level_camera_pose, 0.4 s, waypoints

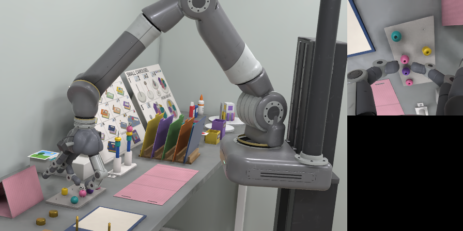R -227 538 1496, 0 100 0, -82 0 57, 22, tips 0 -24 158, 30 122 159, 0 22 160, -30 125 156. Camera 580, 1 21 98, 100 -7 0
R443634624500600500418500557022t500500500i500500500m500500500r500500500

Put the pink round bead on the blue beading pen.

R443640624500600500418500557022i500503497r500501500
